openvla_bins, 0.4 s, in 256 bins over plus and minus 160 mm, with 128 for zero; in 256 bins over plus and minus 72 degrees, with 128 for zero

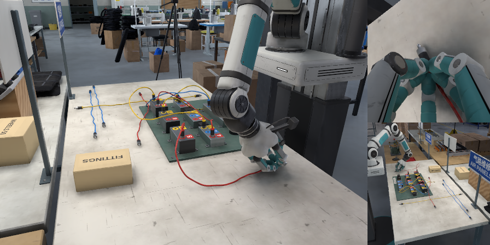R 253 109 798, 59 61 53, -71 71 -3, 5, tips 0 -10 145, 10 -4 145, 7 8 145, -6 8 145, -10 -4 145. Base. Camera 437, 0 -92 -39

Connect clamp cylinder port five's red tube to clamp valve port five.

128 105 119 128 128 128 0 128 132 127 124 130 125 125 124 125 131 124 125 132 130 125 128 128 128
